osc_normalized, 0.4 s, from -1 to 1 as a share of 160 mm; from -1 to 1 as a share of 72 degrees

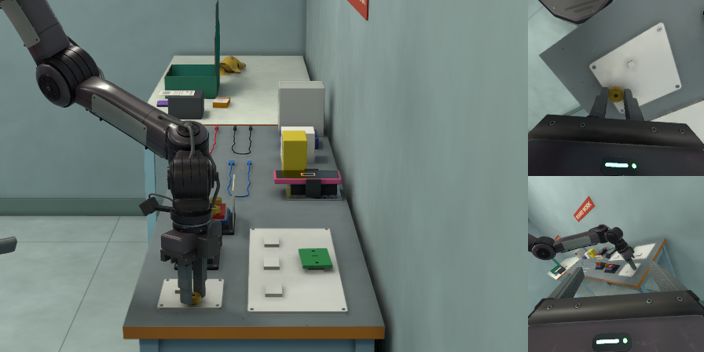R 306 -184 249, 51 86 -7, 76 -49 -44, 110. L 487 127 19, 0 0 -100, 32 95 0, 26. Base. Camera 963 -1161 651, -25 92 -29, 96 26 0

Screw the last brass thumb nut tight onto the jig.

[0.000, 0.000, 0.000, 0.000, 0.000, 0.000, -1.00, 0.001, 0.003, 0.026, 0.000, 0.000, 0.000, 1.00, 0.000, 0.000, 0.000]
